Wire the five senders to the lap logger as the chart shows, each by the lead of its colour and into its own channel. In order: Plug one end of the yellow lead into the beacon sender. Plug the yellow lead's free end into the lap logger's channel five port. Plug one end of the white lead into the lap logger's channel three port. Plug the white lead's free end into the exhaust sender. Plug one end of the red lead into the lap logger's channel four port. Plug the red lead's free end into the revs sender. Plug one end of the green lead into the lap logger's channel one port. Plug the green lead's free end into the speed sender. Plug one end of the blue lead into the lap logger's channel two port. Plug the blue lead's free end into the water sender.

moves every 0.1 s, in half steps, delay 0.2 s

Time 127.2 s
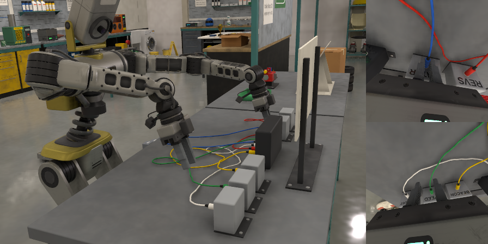C516 R501599484531594485542500591031e418528470 L583611598529595487542500591012e513554652

L502500500
L498500502
L496500502
hold
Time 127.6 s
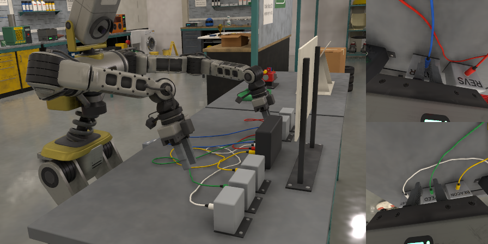C516 R501599484531594485542500591031e418528470 L583611598531594486542500591012e513554654

hold
L496500502500500502514
L496500502500500502512
hold
hold
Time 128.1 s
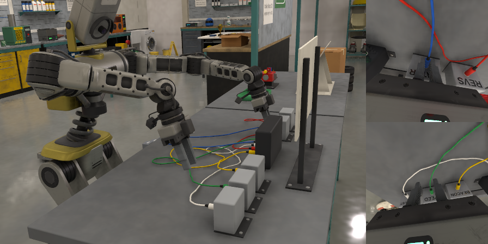C516 R501599484531594485542500591031e418528470 L582611598531594486542500591026e513554655

L498498500
L492482504
L484466507
L469456515500500500504e492476536
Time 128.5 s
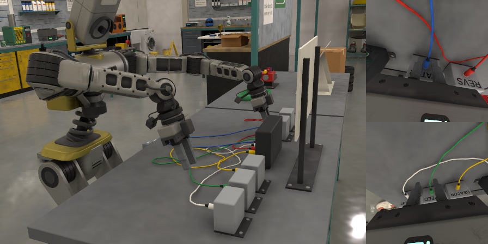C516 R501599484531594485542500591031e418528470 L582611598531594486542500591024e512554655

L455456522500500500505e486472551
L433466531
L416482538
L424490537
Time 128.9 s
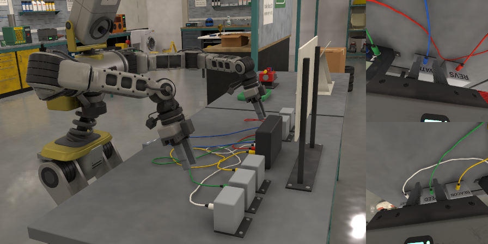C516 R501599484531594485542500591031e418528470 L574601602531594486542500591029e511550663

L443494527
L469498513
L492500504500500500505
hold
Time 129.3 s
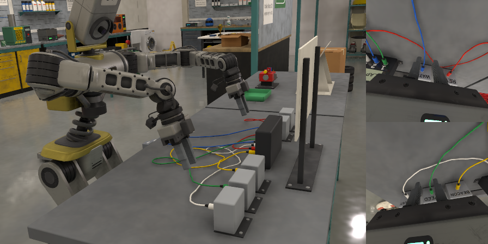C516 R501599484531594485542500591031e418528470 L559599609531594486542500591029e503549678

hold
L500500500500500502497
hold
hold
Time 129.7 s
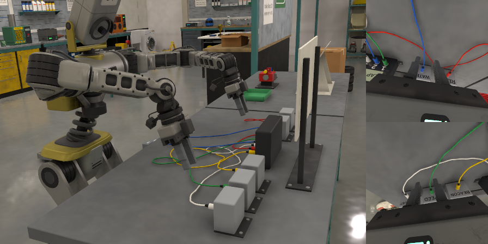C516 R501599484531594485542500591031e418528470 L559599609531594486542500591034e503549678

hold
hold
hold
hold
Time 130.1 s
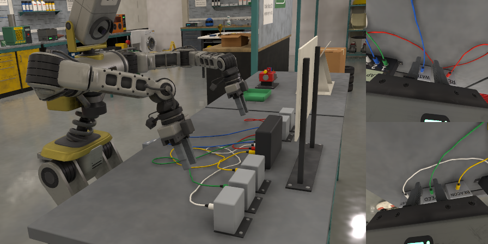C516 R501599484531594485542500591031e418528470 L559599609531594486542500591031e503549678

hold
hold
hold
hold
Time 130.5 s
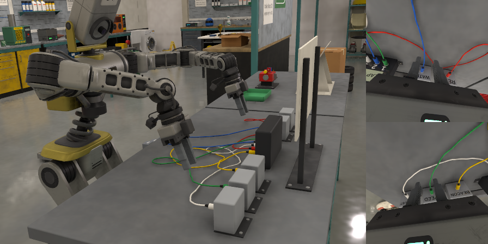C516 R501599484531594485542500591031e418528470 L559599609531594485542500591031e504549678

done
